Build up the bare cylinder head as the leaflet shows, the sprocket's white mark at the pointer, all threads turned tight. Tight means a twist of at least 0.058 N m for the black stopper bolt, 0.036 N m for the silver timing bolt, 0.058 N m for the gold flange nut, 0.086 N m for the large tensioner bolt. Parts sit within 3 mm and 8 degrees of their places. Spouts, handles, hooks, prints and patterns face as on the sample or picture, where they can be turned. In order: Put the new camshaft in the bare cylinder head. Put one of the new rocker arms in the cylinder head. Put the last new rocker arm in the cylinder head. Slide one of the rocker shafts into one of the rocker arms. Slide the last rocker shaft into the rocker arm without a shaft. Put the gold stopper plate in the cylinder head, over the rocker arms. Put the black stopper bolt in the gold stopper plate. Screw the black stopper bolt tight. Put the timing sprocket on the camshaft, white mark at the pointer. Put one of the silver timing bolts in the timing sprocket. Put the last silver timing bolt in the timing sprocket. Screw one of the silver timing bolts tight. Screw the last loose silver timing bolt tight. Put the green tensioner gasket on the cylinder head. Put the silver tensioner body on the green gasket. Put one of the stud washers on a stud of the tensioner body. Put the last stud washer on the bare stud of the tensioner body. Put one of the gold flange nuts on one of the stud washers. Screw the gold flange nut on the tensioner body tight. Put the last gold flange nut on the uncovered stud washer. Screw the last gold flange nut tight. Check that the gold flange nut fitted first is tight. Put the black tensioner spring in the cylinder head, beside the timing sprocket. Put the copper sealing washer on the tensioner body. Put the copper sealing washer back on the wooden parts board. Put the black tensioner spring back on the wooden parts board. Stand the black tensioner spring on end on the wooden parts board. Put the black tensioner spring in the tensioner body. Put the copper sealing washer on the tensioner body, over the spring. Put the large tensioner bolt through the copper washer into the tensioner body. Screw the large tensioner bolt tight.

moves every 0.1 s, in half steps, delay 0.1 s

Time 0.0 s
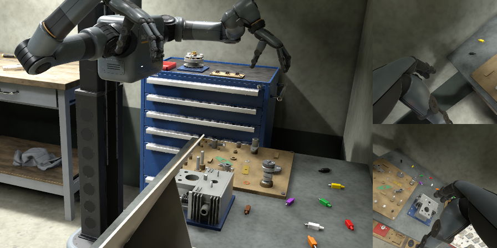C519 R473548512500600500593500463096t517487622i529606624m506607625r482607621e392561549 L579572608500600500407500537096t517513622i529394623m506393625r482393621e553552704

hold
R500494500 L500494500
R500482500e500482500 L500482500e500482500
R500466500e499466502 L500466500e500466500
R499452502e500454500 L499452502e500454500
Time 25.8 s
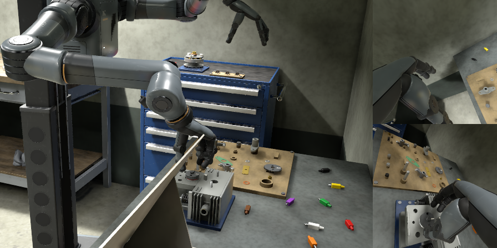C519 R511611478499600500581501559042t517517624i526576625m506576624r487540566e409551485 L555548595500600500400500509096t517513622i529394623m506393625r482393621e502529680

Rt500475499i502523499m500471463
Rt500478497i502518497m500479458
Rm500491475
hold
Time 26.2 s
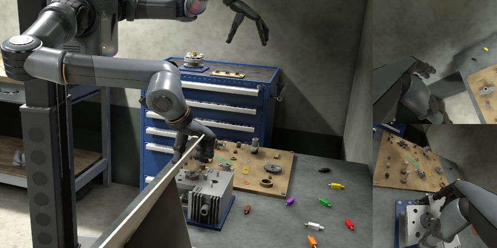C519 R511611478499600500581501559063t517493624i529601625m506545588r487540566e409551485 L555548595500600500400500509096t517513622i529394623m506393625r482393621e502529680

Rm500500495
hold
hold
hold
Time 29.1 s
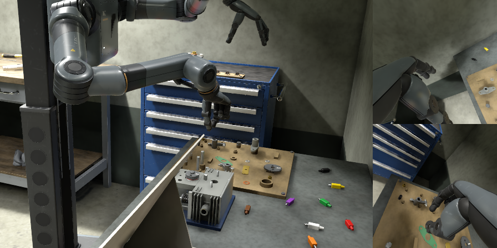C519 R529611557501600503560498580010t517528623i525564624m506544574r487540566e437566493 L555548595500600500400500509096t517513622i529394623m506393625r482393621e502529680

R515546569503492500500
R511550554503494500500
R505540531501496498500
R501526513
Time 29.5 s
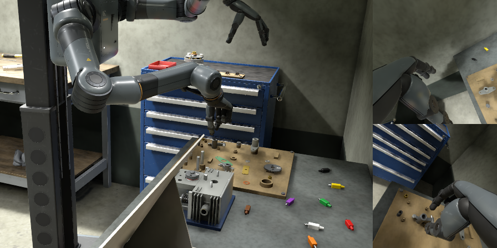C519 R533621572500600504555497583015t517524623i525568625m506544575r487540567e445574501 L555548596500600500400500509096t517513622i529394623m506393625r482393621e502529680

R499514502
hold
hold
hold
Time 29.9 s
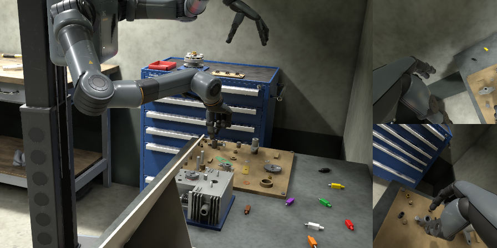C519 R533624574501600504555496584015t517524623i525568625m506544575r487540567e446575503 L555548595500600500400500509096t517513622i529394623m506393625r482393621e502529680

R501504498
R501510498
R500518500500498500500
R502522501
R502520501
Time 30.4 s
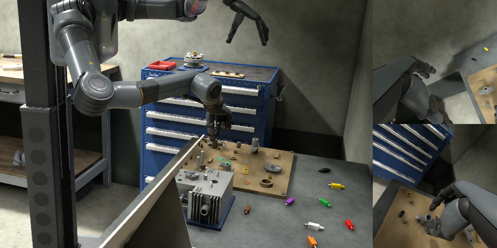C519 R533626573501600504554496584015t517524623i525568625m506544575r487540567e445576503 L555548595500600500400500509096t517513622i529394623m506393625r482393621e502529680

R500512500
hold
hold
R500500500t500503500i500498500
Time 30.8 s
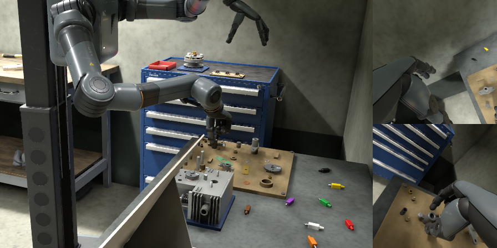C519 R533629574501600504554496584015t517524623i525568625m506544575r487540567e445577504 L555548595500600500400500509096t517513622i529394623m506393625r482393621e502529680

Rt500505500i500496500
Rt500505500i500496500
Rt500504500i500496500
Rt500504500i500496500
Rt500504500i500496500
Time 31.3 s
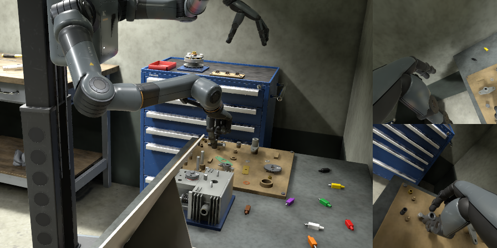C519 R533629574501600504554496584008t517529623i525564625m506544575r487540567e445577504 L555548595500600500400500509096t517513622i529394623m506393625r482393621e502529680

Rt500499500i500499500
Rt501505498i500495498m500500499r500500499
Rt501511497i499489496m500500497r500500497
Rt502516495i499486494
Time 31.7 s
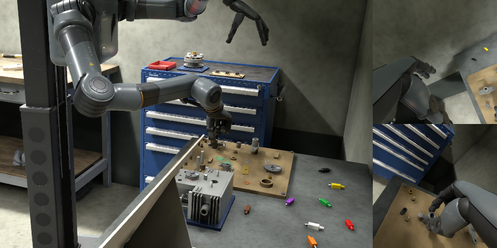C519 R533629574501600504554496584006t517530623i525562625m506544574r487540567e445577504 L555548595500600500400500509096t517513622i529394623m506393625r482393621e502529680

Rt502514496i499487495m500500497r500500497
R500496500t503514496i499487495m500500497r500500497
R500492500t503509498i499492498m500500497r500500497
R500482500t503505499i500496499m500500497r500500497
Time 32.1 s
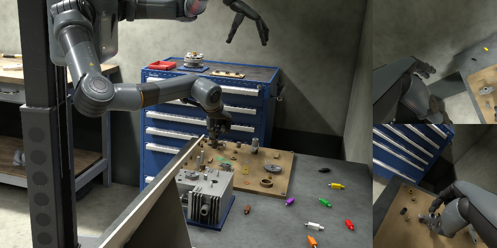C519 R533629574501600504554496584003t515532623i525560624m506544570r487540563e445577504 L555548595500600500400500509096t517513622i529394623m506393625r482393621e502529680

R500474500m500500497r500500497
R500474500i499494498m500500497
R500478500t502506498m500500497r500501498
Rt501508498i499492497
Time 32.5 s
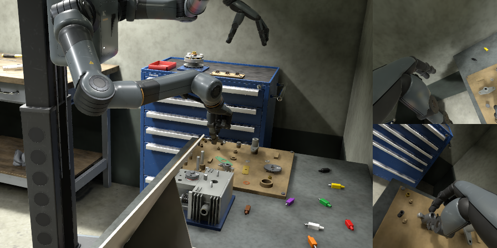C519 R533625573501600504554496584004t517532623i525561625m506544567r487540559e446576503 L555548595500600500400500509096t517513622i529394623m506393625r482393621e502529680

R499496502t502510498i499490497m500501498r500501499
Rt502511497i499489496r500501499
Rt503513496i499488496r500501499
R498498499t503514495i499486495r500501499
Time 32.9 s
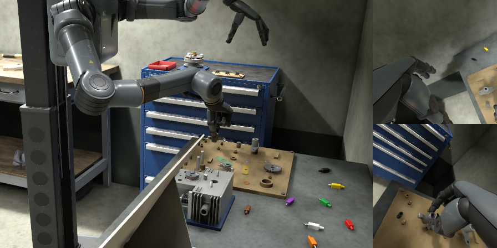C519 R533624573501600504554496584004t516532623i525561624m506545564r487542557e446575503 L555548595500600500400500509096t517513622i529394623m506393625r482393621e502529680

R498490496501504498500
R494480488501510498500t503513496
R484468471500520500500
R475458453500532500500
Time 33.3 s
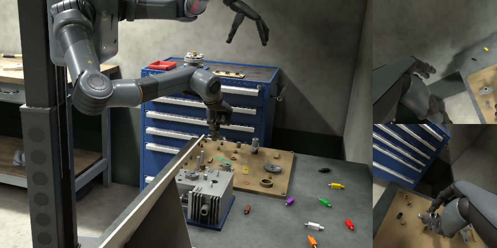C519 R533622572502600504557495582003t516533623i525560624m506545564r486543557e444575502 L555548595500600500400500509096t517513622i529394623m506393625r482393621e502529680

R466462434500540500500
R459472422500544500500
R456482417500544500500
R457488416499544502500
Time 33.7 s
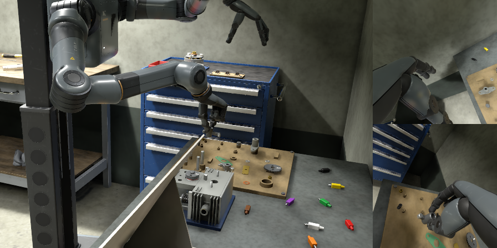C519 R526614559503600504577495563003t516533623i525560624m506545564r486543557e430571494 L555548595500600500400500509096t517513622i529394623m506393625r482393621e502529680

R456494413499546502500
R456496413500546500500
R456500413500546500500e412494507
R456500413499546502500
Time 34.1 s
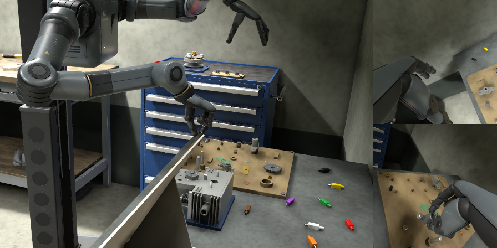C519 R516612540504600503594495534003t516533623i525560624m506545564r486543557e411567491 L555548595500600500400500509096t517513622i529394623m506393625r482393621e502529680

R455502412499546502500
R456504413499546502500
R456508413499546502500
R457508411499546502500t505514496
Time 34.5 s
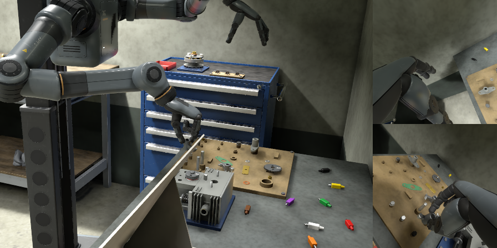C519 R507612522504600502600496501003t516533623i525560624m506545564r486543557e394566495 L555548595500600500400500509096t517513622i529394623m506393625r482393621e502529680

R455510412500546500500
R456514413498546499500
R458520414499546502500
R458524414499546502500
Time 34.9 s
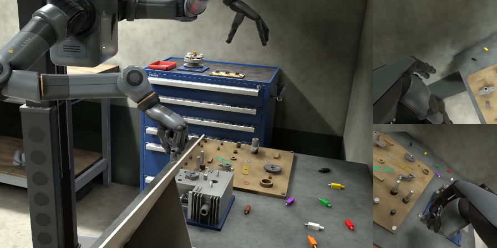C519 R497614503505600500594495467004t517532623i525560624m506545564r486543557e382569502 L555548595500600500400500509096t517513622i529394623m506393625r482393621e502529680

R460534418499546502500
R464542426499546502500
R472552443499540502500
R480554462500530500500e504528525
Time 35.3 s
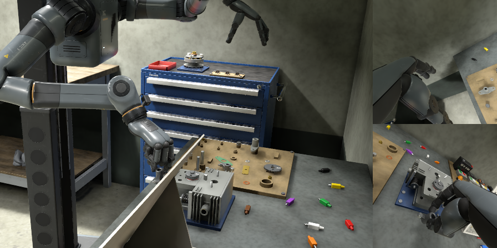C519 R488621486504600499578496438004t517532623i525560624m506545564r486543557e377574510 L555548595500600500400500509096t517513622i529394623m506393625r482393621e502529680

R491542481500518500500e504518515
R497524493
R500510500497502500500
hold
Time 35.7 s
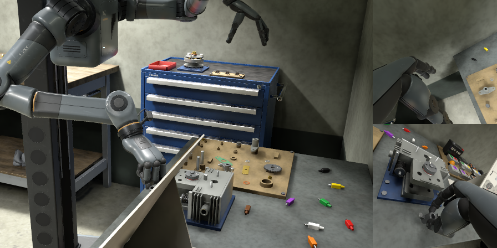C519 R486630480504600498568496427004t517532623i525560624m506545564r486543557e378578513 L555548595500600500400500509096t517513622i529394623m506393625r482393621e502529680

R499498502
hold
hold
R500500500499502502500
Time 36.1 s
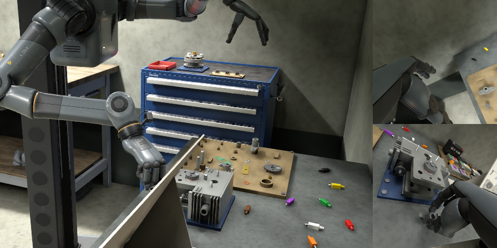C519 R486630480503600497568496426004t517532623i525560624m506545564r486543557e378579514 L555548595500600500400500509096t517513622i529394623m506393625r482393621e502529680

R502502501495504504500
R502502504491506506500
R502504504487508508500
R502504504487510508500
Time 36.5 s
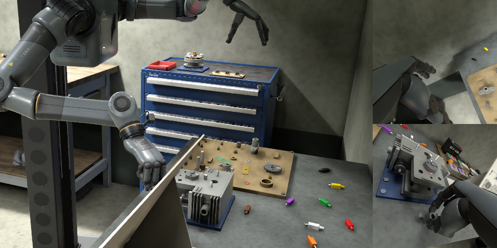C519 R486630480501600494566495425004t517532623i525560624m506545564r486543557e379580514 L555548595500600500400500509096t517513622i529394623m506393625r482393621e502529680

R502504504487510508500
R500506503490508507500
R502506501491506506500
R502506501
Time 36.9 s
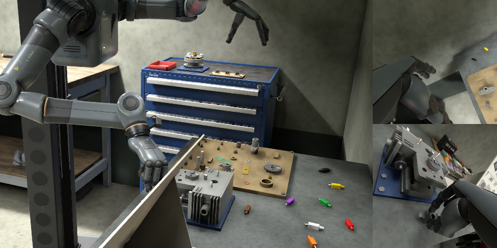C519 R486632481494599485561491421004t517532623i525560624m506545564r486543557e383583515 L555548595500600500400500509096t517513622i529394623m506393625r482393621e502529680

R500504500t502510497i499490496
Rt501503499i500496499
Rt500499500i500501500
Rt500499500i500501500
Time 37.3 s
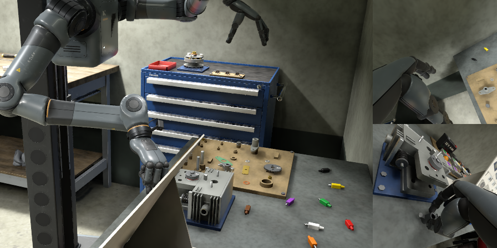C519 R486632481493598483560490420004t517532623i525561624m506545564r486543557e384584515 L555548595500600500400500509096t517513622i529394623m506393625r482393621e502529680

Rt500499500i500502500
Rt500498500i500502500
Rt500496500i500504500
Rm500500501r500500501
Rt500497500m500499505r500499505
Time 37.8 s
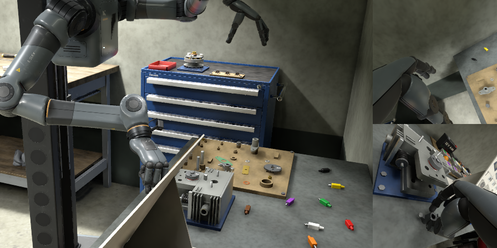C519 R486632481493598483560490420009t516529623i525564625m506545564r486543557e384584515 L555548595500600500400500509096t517513622i529394623m506393625r482393621e502529680

Ri500501500m500500506r500497506
Ri500501500m500500506r500498507
R500498500m500500506r500499505
R500492503
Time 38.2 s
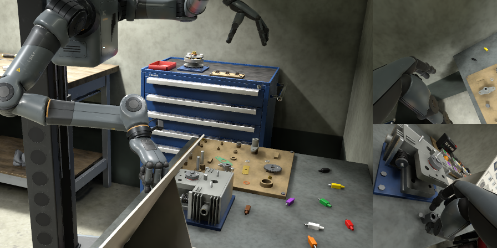C519 R486632481493598483560490420013t516526623i525567625m506545570r487540563e384584515 L555548595500600500400500509096t517513622i529394623m506393625r482393621e502529680

R502480504t500499500m500499503r500500502
R501472506
R501472506m500500501
R500480503
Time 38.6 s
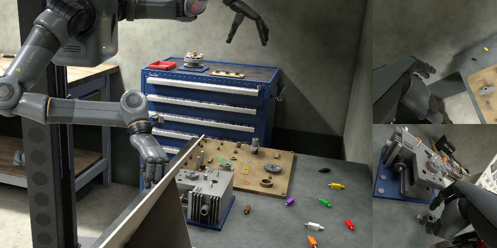C519 R486629481493598483560490420013t516525623i525567625m506544574r487540566e384583515 L555548595500600500400500509096t517513622i529394623m506393625r482393621e502529680

R502490501
hold
hold
hold
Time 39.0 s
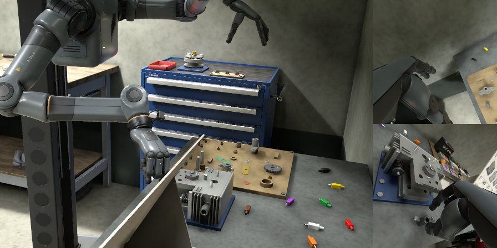C519 R486626482493598483560490420014t516525623i525567625m506544575r487540567e384583514 L555548595500600500400500509096t517513622i529394623m506393625r482393621e502529680

R498498499505496496500
R496496492512492494500t501502500i500498500
R492498484522488486500t501504500i500496500e466474496
R489500478531482480500e456466496
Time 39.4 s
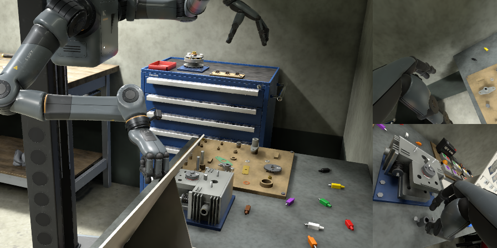C519 R486626481497599489563493422012t517526623i525566625m506544575r487540567e383582514 L555548596500600500400500509096t517513622i529394623m506393625r482393621e502529680

R487504474538476478500t500503500i500496500
R487510474542474478500t500500501i500499500
R490516476541476480500t500502500i500496499m500500499
R494518481539480483500t500501500i500499500m500499500
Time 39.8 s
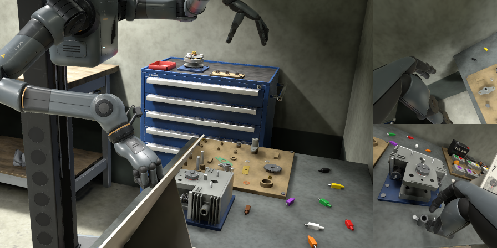C519 R484628477512598518575503434008t517529624i525562625m506544575r487540567e374574512 L555548595500600500400500509096t517513622i529394623m506393625r482393621e502529680

R496514488529486486500t500503499i500498499m500499500
R497510493519490491500t500508498i499493498m500500498r500500498
R498504499510496497500t500501500i500499500m500501500r500501500
Rt501504499i500497499m500500499r500500499
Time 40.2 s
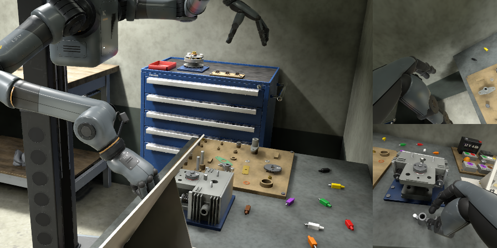C519 R483630475517591537582508443000t517534622i524557623m506543574r487540566e374567506 L555548595500600500400500509096t517513622i529394623m506393625r482393621e502529680

Rt500496501i501505501m500500501r500500501
R499502502500500500500i500504501m500500501
R500502500t499497501
R500500500
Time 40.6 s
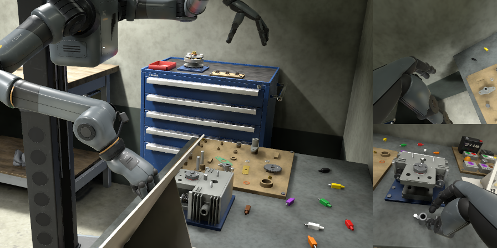C519 R483630475517591537582508443004t517532623i525561624m506544575r487540566e374566506 L555548595500600500400500509096t517513622i529394623m506393625r482393621e502529680

R500500500
R500504500
R498512499500502500500
R498522499
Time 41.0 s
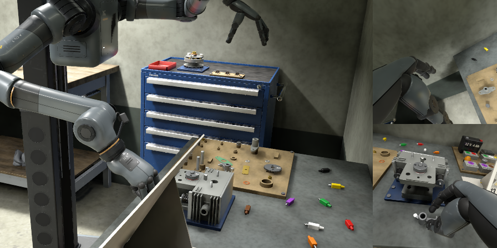C519 R484631475517591537582508443005t517531623i525561624m506544575r487540566e374567506 L555548595500600500400500509096t517513622i529394623m506393625r482393621e502529680

R498528499
R500522500
R500514500
hold
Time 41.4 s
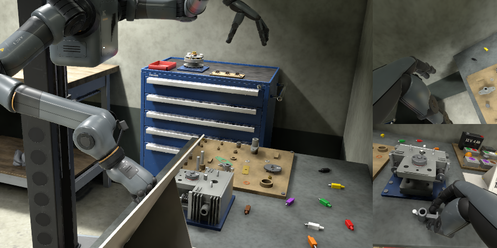C519 R483636475517591537581508442005t517531623i525561624m506544575r487540566e375569506 L555548595500600500400500509096t517513622i529394623m506393625r482393621e502529680

hold
R500500500t500502500i500499500
Rt500505500i499497500
hold
Rt500504500i499496500
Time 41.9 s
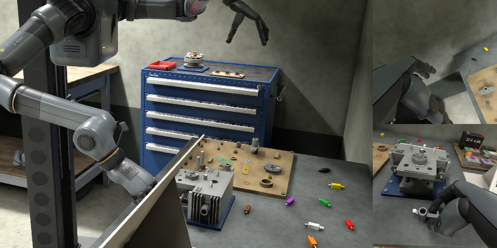C519 R483637475517591537581508442002t517533623i525560624m506544575r487540566e376569507 L555548595500600500400500509096t517513622i529394623m506393625r482393621e502529680

Rt500504500i499496500
Rt500504500
Rt501502499i500498499
Rt501507497i499493497m500500498r500500498
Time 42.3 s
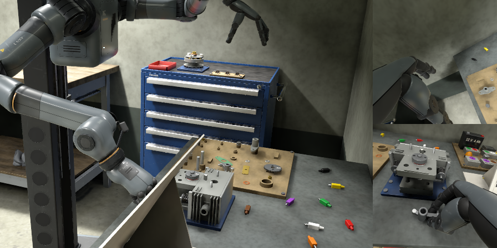C519 R483637475517591537581508442000t516537624i524557625m506544575r487540566e376569507 L555548595500600500400500509096t517513622i529394623m506393625r482393621e502529680

Rt502512495i499488494m500500497r500500497
Rt502513496i499488495m500500497r500500497
Ri499488495m500500497r500500497
R500496500m500500497r500500497
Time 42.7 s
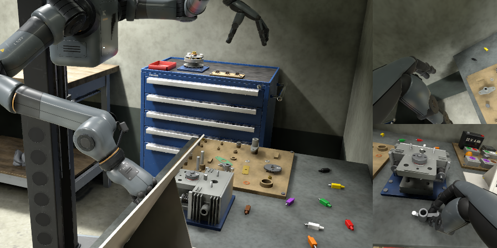C519 R483637475517591537581508442000t516538623i524556624m506544572r487540564e376569507 L555548595500600500400500509096t517513622i529394623m506393625r482393621e502529680

R500492500m500500497r500500497
R500484500m500500497r500500497
R499478502
R499478502m500500497r500501497
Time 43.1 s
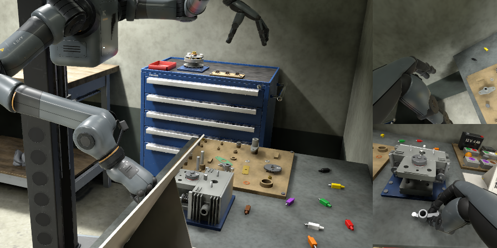C519 R483635474517591537581508442000t515539623i524556624m506544568r487540560e375568506 L555548595500600500400500509096t517513622i529394623m506393625r482393621e502529680

R500482500
Rt504511496m500500497
Rm500501498r500501499
hold
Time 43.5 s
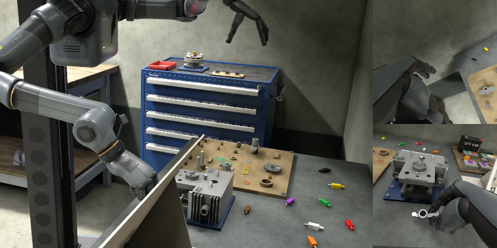C519 R483631475517591537581508442000t515539623i524556624m506544565r487541557e374567506 L555548595500600500400500509096t517513622i529394623m506393625r482393621e502529680

hold
R500492500501504498500
R500486500502508497500
R502476501503518495500
